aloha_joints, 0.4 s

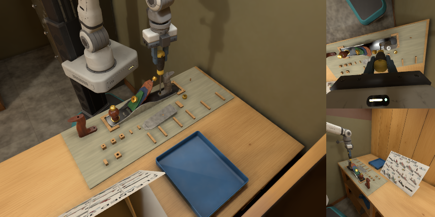R joints 7 6 102 0 72 19, 499 -53 1027, 0 0 -100, 43 90 0, 31. Torso joints 367. Camera 893 -594 1510, -38 54 -75, 81 58 1
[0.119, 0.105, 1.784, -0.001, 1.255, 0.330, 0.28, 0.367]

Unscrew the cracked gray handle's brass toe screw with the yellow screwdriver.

[0.114, 0.095, 1.799, -0.001, 1.250, 0.334, 0.20, 0.367]
